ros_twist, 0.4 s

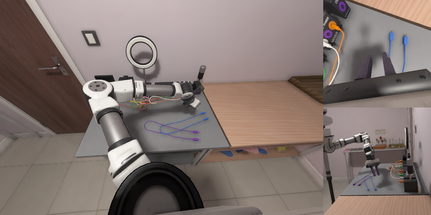R 717 -257 892, 31 -43 -84, -81 -58 0, 26. Base. Camera 249 -7 1412, 67 -6 -74, -9 -100 0

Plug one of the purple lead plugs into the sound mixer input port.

twist: {linear: {x: -0.128, y: 0.034, z: -0.013}, angular: {x: 0.01, y: 0.00, z: -0.71}}
gripper: {position: 0.026}
cmd_vel: {linear: {x: 0.000, y: 0.000}, angular: {z: 0.000}}
